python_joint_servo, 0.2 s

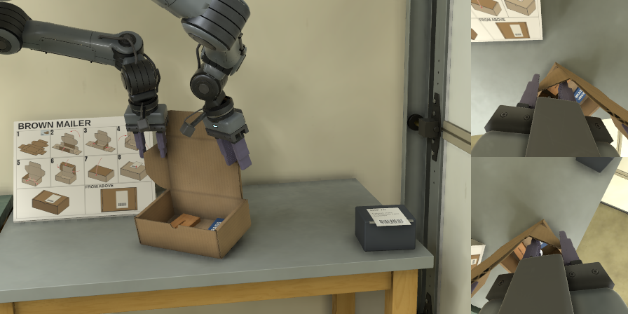R joints 46 37 -72 80 -50 -44 123, 550 -234 1034, 35 -7 -93, -23 -97 -1, 41. L joints 45 2 -69 60 -62 -66 151, 514 1 1034, 32 17 -93, 50 -87 1, 41. Torso joints 734. Base. Camera -722 -1225 1471, 76 60 -26, 61 -79 -3
right.servo_j([0.809, 0.641, -1.262, 1.390, -0.881, -0.766, 2.142])
right.gripper.move(0.041)
left.servo_j([0.787, 0.034, -1.200, 1.050, -1.080, -1.155, 2.632])
left.gripper.move(0.041)
torso.move(0.734)
base.move(0.000, 0.000, 0.000)

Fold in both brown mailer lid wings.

right.servo_j([0.860, 0.673, -1.256, 1.396, -0.963, -0.687, 2.122])
right.gripper.move(0.031)
left.servo_j([0.708, 0.028, -0.953, 1.148, -1.222, -1.281, 2.554])
left.gripper.move(0.031)
torso.move(0.735)
